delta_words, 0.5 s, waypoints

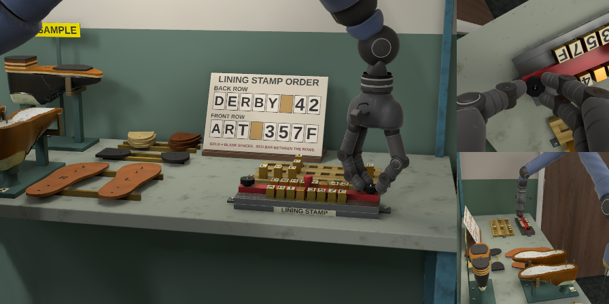R 278 432 1418, 0 100 1, -75 0 66, 18, tips 0 -20 176, 15 21 178, -15 19 178. Base. Camera 1294, 0 25 97, 100 1 0

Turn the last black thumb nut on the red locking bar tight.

R left 3 near 1 cw 60 close 14t500510496i500493498m500493498 B500500501
